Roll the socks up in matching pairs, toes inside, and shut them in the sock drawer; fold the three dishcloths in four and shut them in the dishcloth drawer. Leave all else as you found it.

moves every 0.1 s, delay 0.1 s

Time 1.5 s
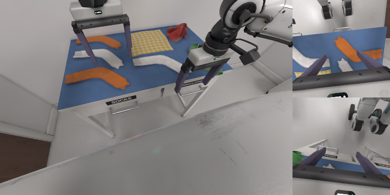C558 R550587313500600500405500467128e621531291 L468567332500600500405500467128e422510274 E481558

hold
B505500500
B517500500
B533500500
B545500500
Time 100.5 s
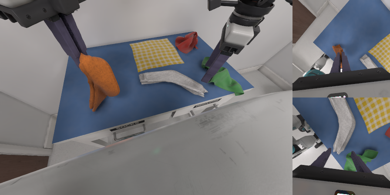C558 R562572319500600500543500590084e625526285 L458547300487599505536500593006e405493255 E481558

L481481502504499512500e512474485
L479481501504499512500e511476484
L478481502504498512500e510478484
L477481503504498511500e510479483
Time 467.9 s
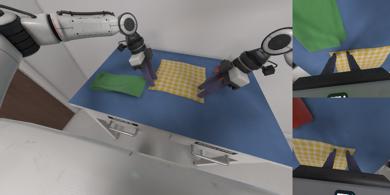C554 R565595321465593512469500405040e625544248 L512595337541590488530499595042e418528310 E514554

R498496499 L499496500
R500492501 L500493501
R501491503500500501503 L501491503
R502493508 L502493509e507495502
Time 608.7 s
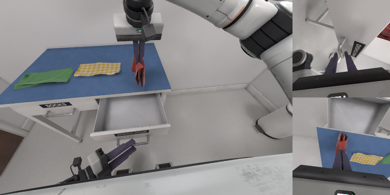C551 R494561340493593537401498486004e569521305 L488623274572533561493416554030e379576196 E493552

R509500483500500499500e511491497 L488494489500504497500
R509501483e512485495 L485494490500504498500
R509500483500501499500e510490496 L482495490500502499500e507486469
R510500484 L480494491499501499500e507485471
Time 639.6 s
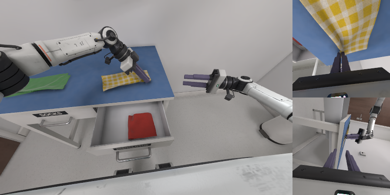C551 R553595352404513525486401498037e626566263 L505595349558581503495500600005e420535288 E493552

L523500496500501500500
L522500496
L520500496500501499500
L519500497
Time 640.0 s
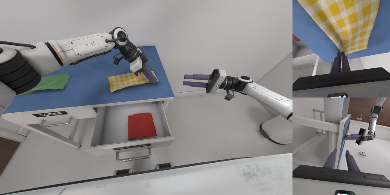C551 R553595352404513525486401498037e626566263 L514595347558581502496500600005e426535290 E493552

L519500497
L519500496
L519500496500501500500
L519500496
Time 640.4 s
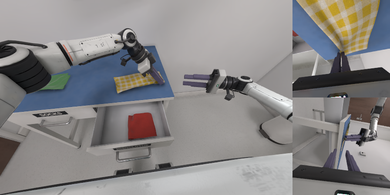C551 R553595352404513525486401498037e626566263 L524595346559581502497500600005e432535291 E493552

L519500495
L518500495
L516500496
L515500497500501500500
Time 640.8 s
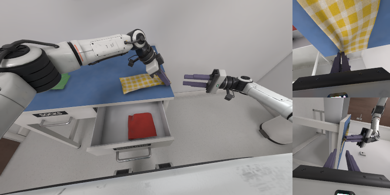C551 R553595352404513525486401498037e626566263 L532595344559581501498501600005e438535291 E493552

L512500498
L509500497
L504500499
hold
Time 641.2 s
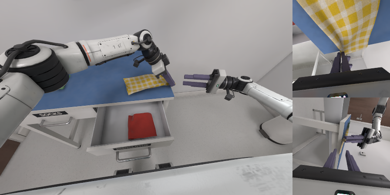C551 R553595352404513525486401498037e626566263 L537595342559581500498501600005e442535291 E493552

hold
hold
R495501502500501497500
R490501503500501494500
R487501504501501492500e500499500
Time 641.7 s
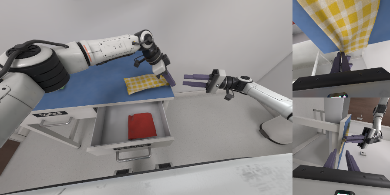C551 R552595352404515526484401498037e626565263 L538595342559581500499501600005e443535291 E493552

R486502505502501491500e499502500
R485502504501501492500e498502502
R485501504501500494500
R485501503501500497500
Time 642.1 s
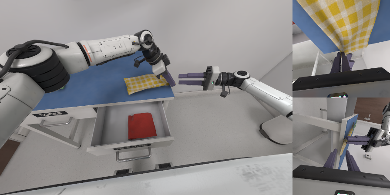C551 R546596354407526527472404496037e625565263 L538595342559581500498501600005e443535291 E493552

R485502503
R485502502
R485502501
R486501502
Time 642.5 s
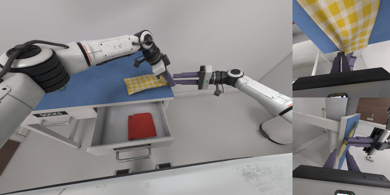C551 R539597355408528527470405496037e623567265 L538595342559581500498501600005e443535291 E493552

R487501502
R491501501
R494501500500500500497
R497500500
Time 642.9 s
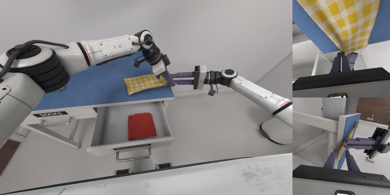C551 R534597356408528527470405496037e622568267 L538595342559581500498501600005e443535291 E493552

R500499500500500500495
R501498500
R502497500
R502497500500500500497
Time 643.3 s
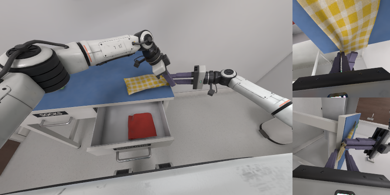C551 R533597356408528527470405496033e622568267 L538595342559581500499501600005e443535291 E493552

R501497500
R500498501500500500495
R500498501
R500499500
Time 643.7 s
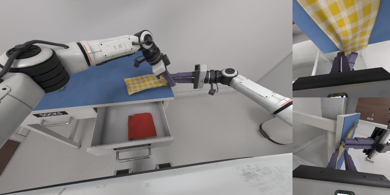C551 R534596356408528527470405496024e622568267 L538595342559581500498501600005e443535291 E493552

hold
R500500500500500500495
hold
hold
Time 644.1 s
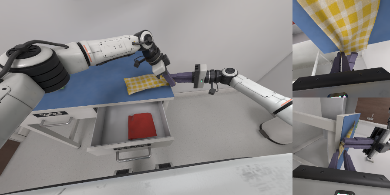C551 R534595356408528527470405496019e622568267 L538595342559581500498501600005e443535291 E493552

hold
hold
hold
R501499499
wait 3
R500502500500500500494
R500503500
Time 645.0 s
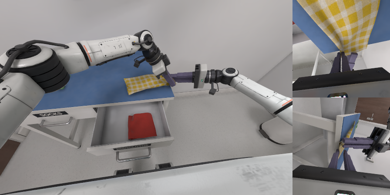C551 R534595356408528527470405496019e622567267 L538595342559581500499501600005e443535291 E493552

R501504500
R501504500
R500503500
R500502500500500500496
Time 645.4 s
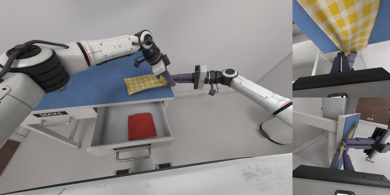C551 R534597356408528527470405496013e622568267 L538595342559581500499501600005e443535291 E493552

hold
R500500500500500500497
hold
R500500500500500500497
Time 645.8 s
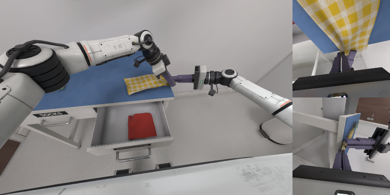C551 R534597356408528527470405496003e622568267 L538595342559581500499501600005e443535291 E493552

hold
hold
R500500500500500500504 L500500500500500500509
L500500499
L501500499500500500510
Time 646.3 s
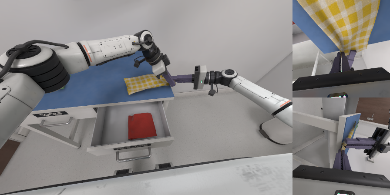C551 R534597356408528527470405496002e622568267 L538595342559581500498501600005e443535291 E493552

L501500499500500500504
L500500498
L500500498500500500497
L500500496500500500492
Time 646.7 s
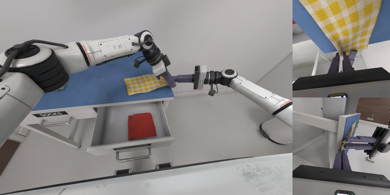C551 R534597356408528527470405496002e622568267 L538595342559581501498500600009e442535291 E493552

L501500492500500500506
L500500489500500500507
L500500487
R501500504 L499497485499501500510
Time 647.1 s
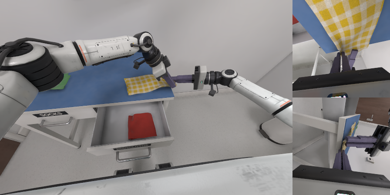C551 R534597355408528527470405496002e622568267 L538595339559581502498500600015e440534291 E493552

L493491493
L489485496
L486479497
L482480496499500500503
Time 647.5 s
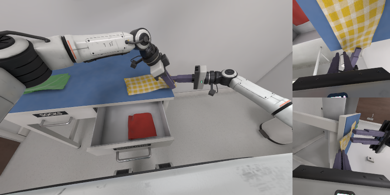C551 R534597356408528527470405496002e622568267 L534590335559581501498500600017e435531291 E493552

L478485497e480486495
L474488497500500500500e477487494
L469488497500499501500e472492492
L463489497499498502503
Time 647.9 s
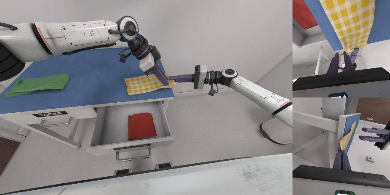C551 R534597356408528527470405496002e622568267 L524583334559581502497500600020e425524289 E493552

L460490497499497502500
L458491496500497502500
L456492496500497502500
L454493497499497502504
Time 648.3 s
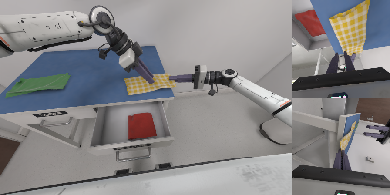C551 R534597356408528527470405496002e622568267 L506578332556583505493499600023e411521283 E493552

L453494497499497502500
L454496497499497502500
L455498497499497502500
L456499498499498502500
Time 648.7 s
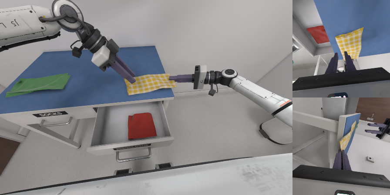C551 R534597356408528527470405496002e622568267 L487576331554584507488500599027e397520274 E493552

L456499498500499503500
L454500499500499503500
L450501499499499503500
L448501499499498503500
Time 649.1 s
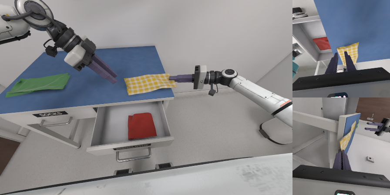C551 R534597356408528527470405496002e622568267 L467575330551586508485500599027e386521265 E493552

L448500500499498504500
L447500501499499504503
L448500500499499503500
L450500500499498503500e491500486
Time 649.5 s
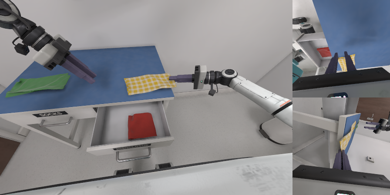C551 R534597356408528527470405496002e622568267 L440575330547588508483500598027e379523257 E493552

L453501501e493499488
L457500501500499503503
L461500501
L467500501499499502500
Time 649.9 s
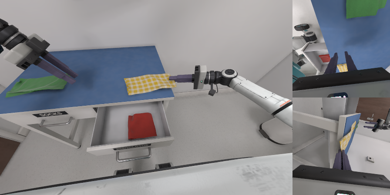C551 R534597356408528527470405496002e622568267 L420575330544590509481500598030e376523251 E493552

L474501500499499502500
L483501500
L493500500
hold
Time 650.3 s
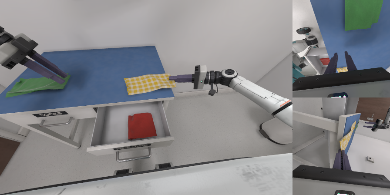C551 R534597356408528527470405496002e622568267 L410576330542590508480500598030e375524250 E493552

hold
hold
R499496500500500497500
R499492500501500494500
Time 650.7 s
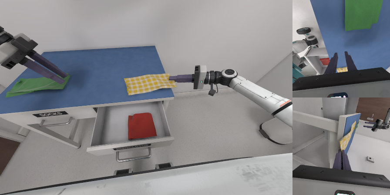C551 R534597356408528527469405496002e622568267 L410575330542590508480500598030e375524250 E493552

R499489500501499492500
R498488499502499491500
R495485499502499489500
R493482498502499487500
